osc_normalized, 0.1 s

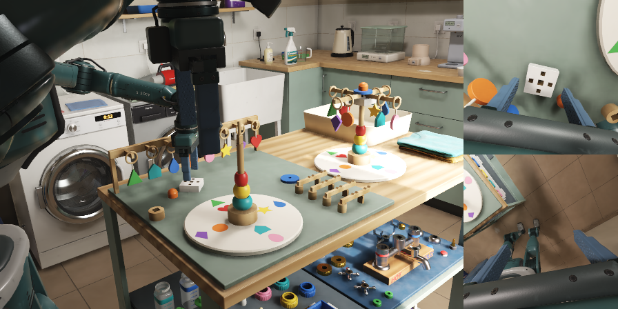R 339 -271 1237, 0 0 -100, 0 -100 0, 110. L 437 397 916, 0 1 -100, -44 -90 -1, 74. Base. Camera 252 -735 1372, 25 91 -34, 96 -28 -5

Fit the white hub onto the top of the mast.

[0.000, 0.000, 0.000, 0.000, 0.000, 0.000, -1.00, 0.000, 0.000, 0.000, 0.000, 0.000, 0.000, -0.35, 0.000, 0.000, 0.000]
